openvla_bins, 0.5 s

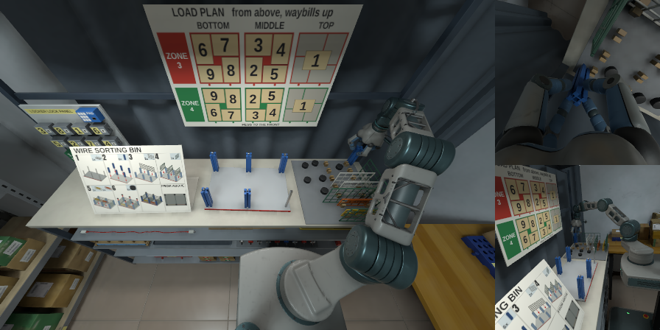R 559 -81 825, 8 47 88, -95 -23 21, 33, tips 0 -26 157, 26 0 158, 0 26 157, -26 0 157. Base. Camera 1553, 0 -65 -76

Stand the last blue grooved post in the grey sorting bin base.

128 130 130 128 127 127 12 128 130 128 126 128 128 128 123 128 130 128 128 128 128 128
